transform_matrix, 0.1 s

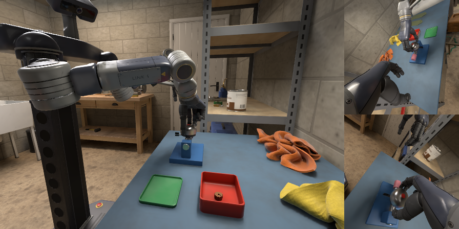R 584 -144 106, 0 0 -100, 23 97 0, 62, tips 15 8 125, 24 85 125, 6 85 126, -10 40 66, -21 39 60. L 521 79 182, 0 1 -100, -71 70 0, 55, tips 15 -12 124, 24 -82 125, 6 -82 126, -10 -40 66, -21 -39 59. Base. Camera 637 -707 279, -19 96 -21, 98 19 -1
right matrix: -0.972 0.235 -0.003 0.584 0.235 0.972 -0.001 -0.144 0.003 -0.001 -1.000 0.106; gripper: 0.062; thumb: 0.015 0.008 0.125; index: 0.024 0.085 0.125; middle: 0.006 0.085 0.126; ring: -0.010 0.040 0.066; little: -0.021 0.039 0.060
left matrix: -0.701 -0.713 0.003 0.521 -0.713 0.701 0.006 0.079 -0.007 0.002 -1.000 0.182; gripper: 0.055; thumb: 0.015 -0.012 0.124; index: 0.024 -0.082 0.125; middle: 0.006 -0.082 0.126; ring: -0.010 -0.040 0.066; little: -0.021 -0.039 0.059
base: 0.000 0.000 0.000

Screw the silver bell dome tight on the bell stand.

right matrix: -0.975 -0.223 0.002 0.585 -0.223 0.975 -0.007 -0.143 -0.001 -0.008 -1.000 0.105; gripper: 0.059; thumb: 0.015 0.010 0.125; index: 0.024 0.082 0.125; middle: 0.006 0.082 0.126
left matrix: -0.701 -0.713 0.003 0.521 -0.713 0.701 0.005 0.079 -0.006 0.001 -1.000 0.183
